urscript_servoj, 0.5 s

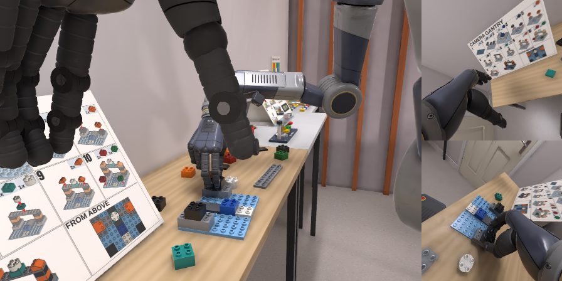R joints 61 18 -71 90 52 -85 -74, 394 -121 50, 0 0 -100, 10 99 0, 25, tips 15 26 124, 23 66 125, 6 66 125, -10 42 56, -22 42 51. L joints 37 14 -1 135 24 -115 -20, 349 311 259, 0 0 -100, -100 0 0, 96, tips 15 12 123, 21 -106 124, 4 -106 125, -13 -107 122, -28 -104 102. Torso joints 697. Base. Camera 276 452 296, 21 -94 -26, -98 -20 -5
servoj([1.0642, 0.3144, -1.2318, 1.5641, 0.9140, -1.4808, -1.2877]) # right
rq_move(188) # right
set_thumb([0.015, 0.026, 0.124]) # right
set_index([0.023, 0.066, 0.125]) # right
set_middle([0.006, 0.066, 0.125]) # right
set_ring([-0.010, 0.042, 0.056]) # right
set_little([-0.022, 0.042, 0.051]) # right
servoj([0.6535, 0.2417, -0.0115, 2.3489, 0.4133, -2.0129, -0.3515]) # left
rq_move(0) # left
set_thumb([0.015, 0.012, 0.123]) # left
set_index([0.021, -0.106, 0.124]) # left
set_middle([0.004, -0.106, 0.125]) # left
set_ring([-0.013, -0.107, 0.122]) # left
set_little([-0.028, -0.104, 0.102]) # left
set_torso([0.697])
set_base([0.000, 0.000, 0.0000])

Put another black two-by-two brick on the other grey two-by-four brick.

servoj([1.0549, 0.3133, -1.2307, 1.5594, 0.9113, -1.4723, -1.2844]) # right
rq_move(226) # right
set_thumb([0.018, 0.059, 0.110]) # right
set_index([0.021, 0.050, 0.119]) # right
set_middle([0.005, 0.048, 0.117]) # right
set_ring([-0.010, 0.042, 0.057]) # right
set_little([-0.021, 0.041, 0.052]) # right
servoj([0.6533, 0.2429, -0.0116, 2.3488, 0.4133, -2.0139, -0.3509]) # left
set_base([0.000, 0.000, 0.0001])
